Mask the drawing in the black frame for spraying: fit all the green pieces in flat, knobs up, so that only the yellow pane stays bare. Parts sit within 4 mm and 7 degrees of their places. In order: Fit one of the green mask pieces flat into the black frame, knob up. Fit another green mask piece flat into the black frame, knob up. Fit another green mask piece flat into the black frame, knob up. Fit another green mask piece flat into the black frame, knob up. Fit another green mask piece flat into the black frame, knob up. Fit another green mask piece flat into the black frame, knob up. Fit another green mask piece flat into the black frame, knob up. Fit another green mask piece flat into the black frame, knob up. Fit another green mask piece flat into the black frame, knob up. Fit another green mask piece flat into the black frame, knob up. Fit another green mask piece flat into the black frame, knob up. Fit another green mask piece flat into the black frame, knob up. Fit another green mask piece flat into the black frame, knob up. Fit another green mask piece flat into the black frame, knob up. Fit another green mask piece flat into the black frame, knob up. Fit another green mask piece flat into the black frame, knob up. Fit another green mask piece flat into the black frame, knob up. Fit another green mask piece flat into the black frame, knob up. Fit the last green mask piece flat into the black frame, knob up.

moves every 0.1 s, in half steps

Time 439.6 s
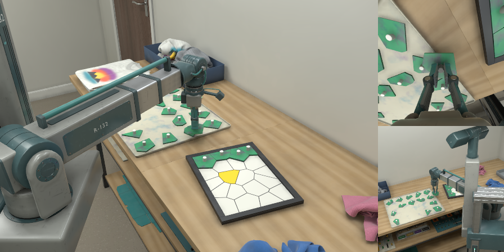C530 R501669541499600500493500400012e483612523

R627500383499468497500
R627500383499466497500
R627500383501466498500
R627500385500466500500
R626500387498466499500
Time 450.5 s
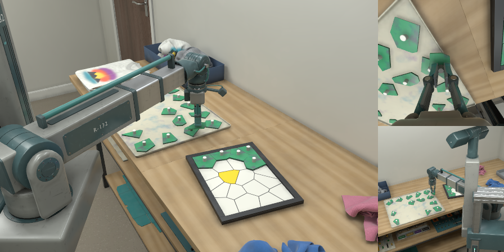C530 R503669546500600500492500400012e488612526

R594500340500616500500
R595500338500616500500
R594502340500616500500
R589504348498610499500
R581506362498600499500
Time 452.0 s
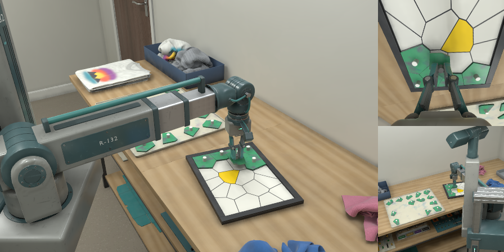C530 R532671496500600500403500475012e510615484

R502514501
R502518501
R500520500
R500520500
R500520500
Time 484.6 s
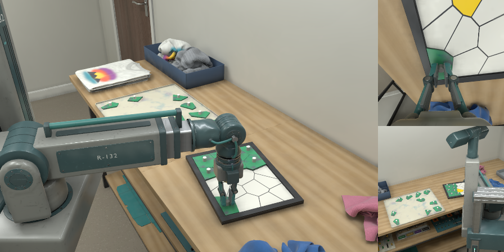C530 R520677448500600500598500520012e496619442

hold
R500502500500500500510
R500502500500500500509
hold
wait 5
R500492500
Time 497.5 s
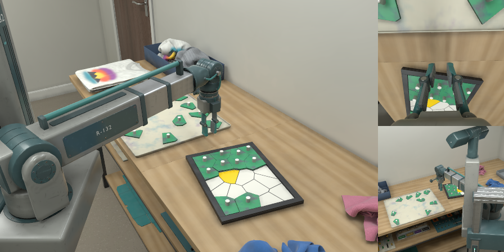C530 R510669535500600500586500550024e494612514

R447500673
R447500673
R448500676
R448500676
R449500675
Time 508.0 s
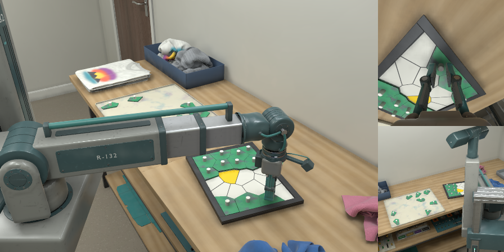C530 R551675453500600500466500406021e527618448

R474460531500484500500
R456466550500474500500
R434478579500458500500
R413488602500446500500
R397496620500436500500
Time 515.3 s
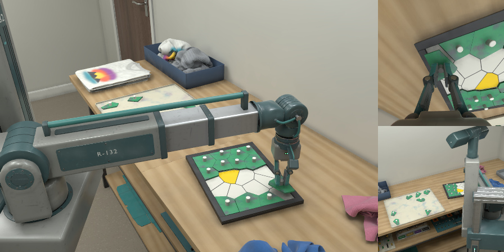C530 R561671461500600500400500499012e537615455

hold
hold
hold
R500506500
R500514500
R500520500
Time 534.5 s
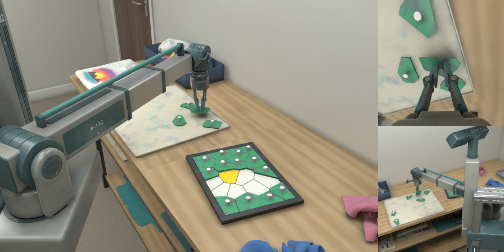C530 R505672588500600500599500514012e492615567

R540474407500512500500
R552486379500518500500
R561494357498520499500
R567498342498522499500
R568500336498522499500
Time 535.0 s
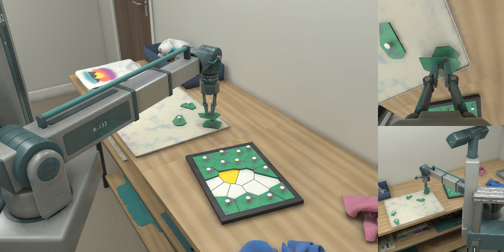C530 R515669565500600500600500503012e500612546

R569500334500524500500
R571500332500524500500
R571500332500524500500
R571500332498524499500
R571500332498524499500
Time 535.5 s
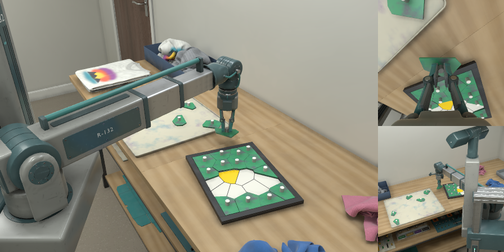C530 R529669532500600501599500487012e510612516

R571500332498524499500
R571500332498524499500
R571500332498522499500
R569502334498522499500
R567502342498522499500
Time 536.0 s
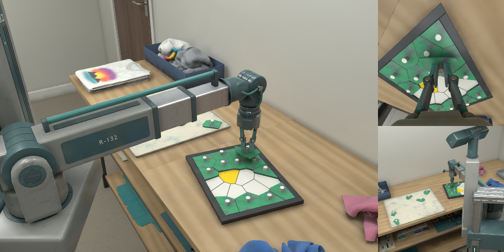C530 R543669499500600501596500471012e521612487

R561506357498520499500
R551508381498516499500
R539512409500514500500
R524512440
R513510466
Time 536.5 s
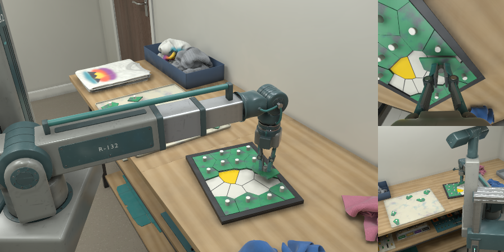C530 R553670477500600501592500460012e529614468

hold
R503502495
hold
hold
hold
R500506500
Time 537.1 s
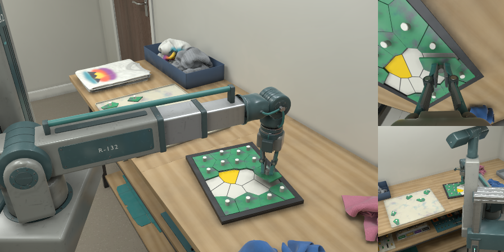C530 R553671475500600500592500460012e530615466

R499514502
R497518501
R497520501
R497520501
R500520500
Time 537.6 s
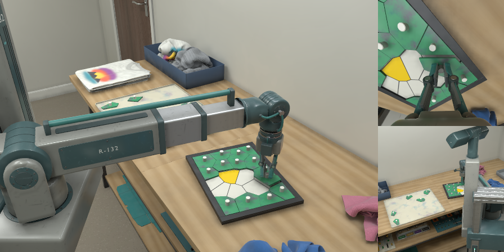C530 R553675475500600500592500460012e529617466

R503514502
R506508501
R506504501
R504504500
R502506501
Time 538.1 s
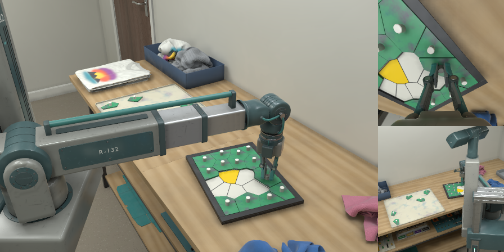C530 R554676475500600500592500460012e530619467

hold
R500504500
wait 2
R500502500500502500510
R500502500500502500509
hold
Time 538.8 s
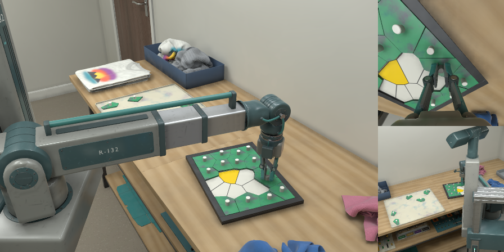C530 R554677475500600500591500459016e530619467

hold
hold
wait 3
R500492500
R500482500
R497468505500502500500
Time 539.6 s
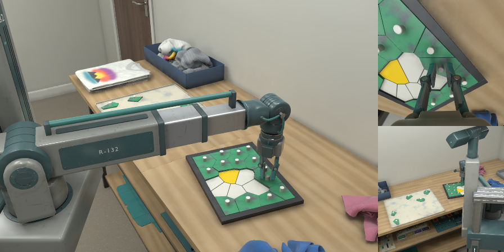C530 R554676475500600501591500459021e530619467

R493460515500506500500
R486460536500516500500
R477466558500528500500
R464478591500544500500
R452488618500556500503
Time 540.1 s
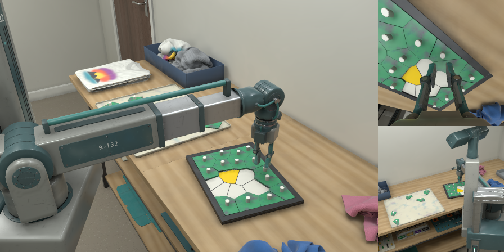C530 R550669485500600500583500444021e528613473

R443496641499568502500
R438500654499574502500
R436500660500578500500
R435500662500578500500
R434500664502580501500
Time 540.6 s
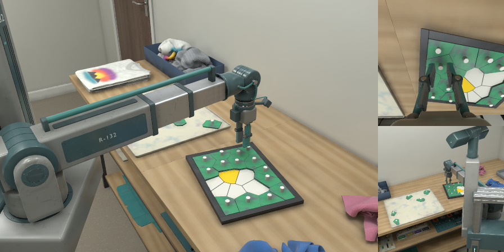C530 R538669516500600499546499411024e518612499

R434500664502580501500
R434500664502580501500
R434500664502580501500
R435500662503578499500
R437502656503576499503
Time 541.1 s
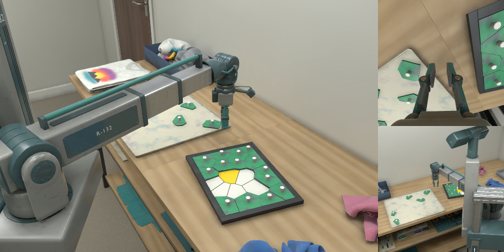C530 R525669548500600500494500400024e509612527

R444506639500568500500
R452510618500558500500
R466516587502542501500
R476520560502528501500
R485520533502516501500
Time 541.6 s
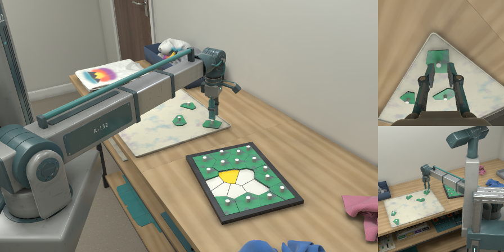C530 R517671568500600500462500408027e502614547

R492518516
hold
hold
hold
hold
R500510500
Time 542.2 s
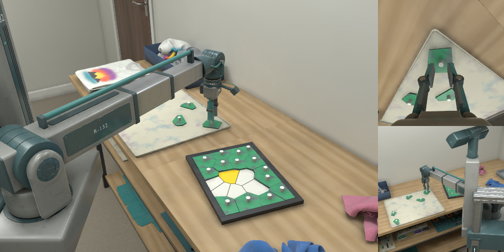C530 R517673569500600500460500409027e501616549

R500520500
R500528500
R500530500
R500524500
R500516500
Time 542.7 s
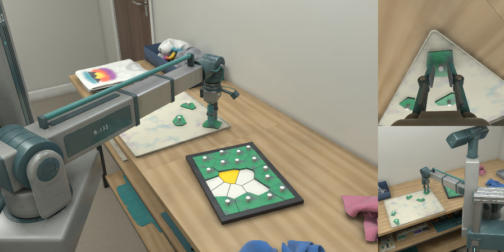C530 R517678569500600500460500409027e501620549

hold
hold
R500502500
R500502500500500500473
hold
hold
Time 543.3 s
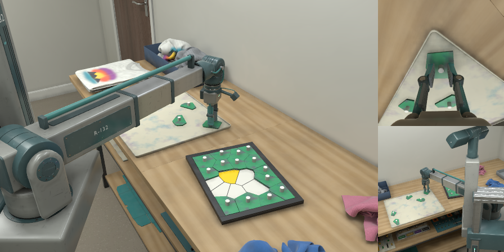C530 R517679569500600500460500409026e501621549

hold
hold
hold
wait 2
R500490500
R501478498
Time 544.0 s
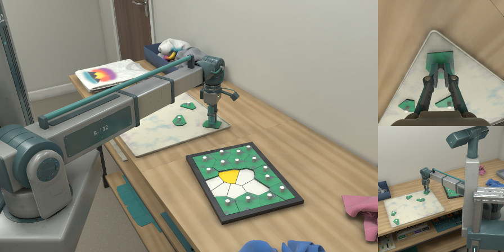C530 R517679569500600500460500409012e501621549

R501462494500496500500
R504450486500490500500
R510450464500474500500
R516458439500458500500
R525474408500434500500
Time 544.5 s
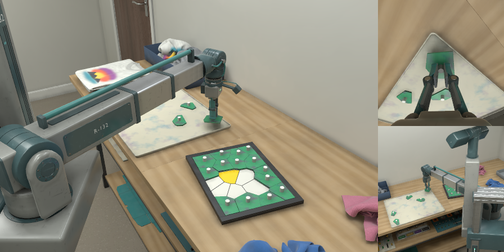C530 R518670564500600500470500405012e502614545

R530486380500414500500
R537494357500398500500
R540498344500388500500
R542500336498382499500
R542500334498378499500
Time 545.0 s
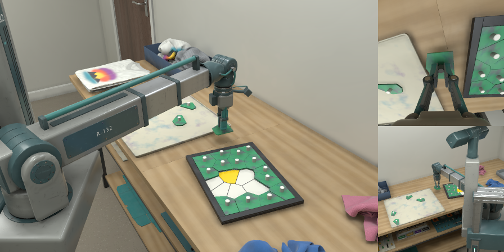C530 R525669538500600501535501406012e507612520

R542500334498378499500
R542500334498378499500
R543500335498378499500
R543500335498378499500
R543500335498378499500
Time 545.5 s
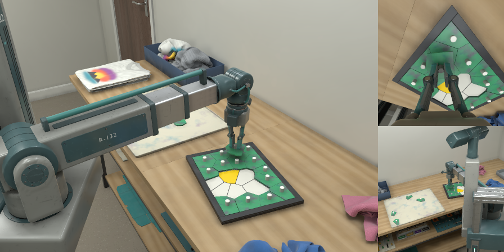C530 R533669505500600500593500463012e512612491

R541500335498380499500
R540502344500386500500
R537506357500394500500
R532510381498412499500
R522512408498432499500
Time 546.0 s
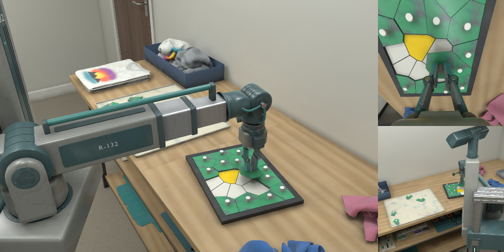C530 R541669475500600501593500536012e518613466

R514512441498456499500
R508510467498474499500
R505506484
hold
hold
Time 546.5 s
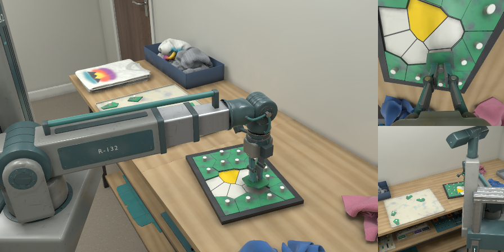C530 R543671467500600500584500554012e519615460

hold
hold
R499508502
R496514502
R496520502
R496520502
